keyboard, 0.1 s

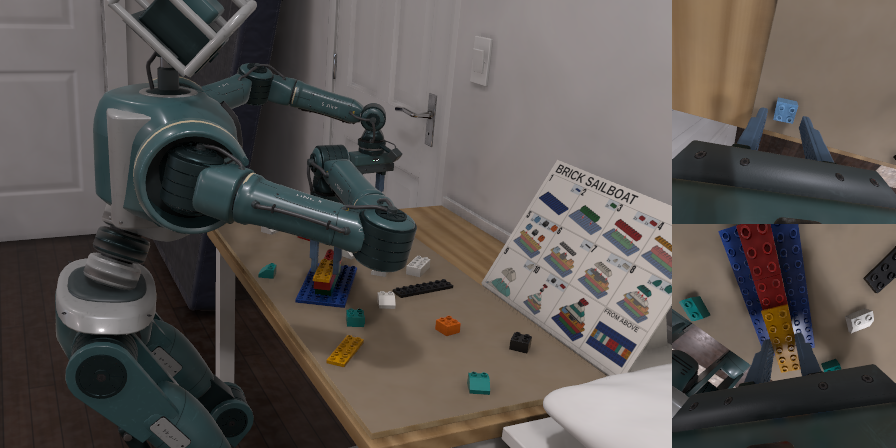R 9 577 1398, 0 100 0, 99 0 -15, 31. L 113 589 1892, 1 100 0, -89 1 -46, 46. Base. Camera 650, 2 33 94, 100 -5 0

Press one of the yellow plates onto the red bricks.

R> f5 w1 x10
